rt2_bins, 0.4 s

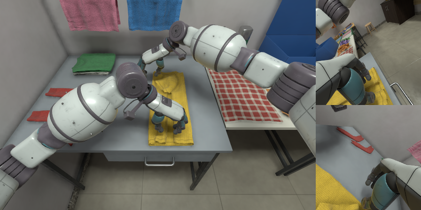R 877 36 862, 17 10 -98, -6 99 9, 37, tips 21 29 153, 30 86 154, 6 86 154. L 543 -41 854, 0 0 -100, 0 100 0, 36, tips 21 -30 153, 30 -86 154, 6 -86 154. Base. Head 0 49. Camera 225 0 1353, 66 0 -75, 0 -100 0

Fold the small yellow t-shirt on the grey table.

0 123 116 132 129 132 111 162 128 126 128 128 131 128 128 131 128 137 139 136 128 128 141 162 128 131 128 128 125 128 128 125 128 128 128 128 128 128
